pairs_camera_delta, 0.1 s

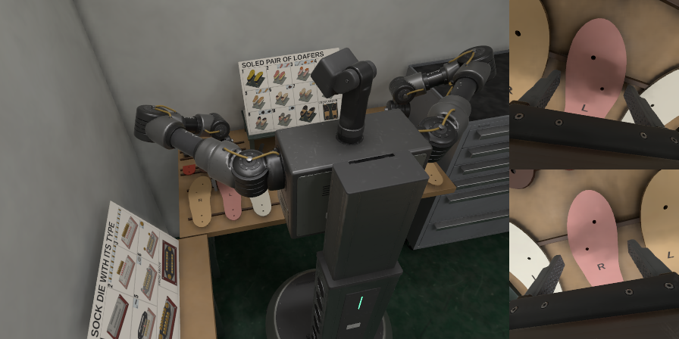R 545 -73 1459, 7 71 70, 99 -16 6, 97. L -106 60 1436, 8 72 69, 96 -25 15, 97. Base. Camera 1057, -7 -71 -70

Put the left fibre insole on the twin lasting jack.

L: position x=+0 y=+2 z=+2 rotation rx=+0.1 ry=+0.0 rz=+0.0 | base forward=+0 left=+0 turn_left=+0.0
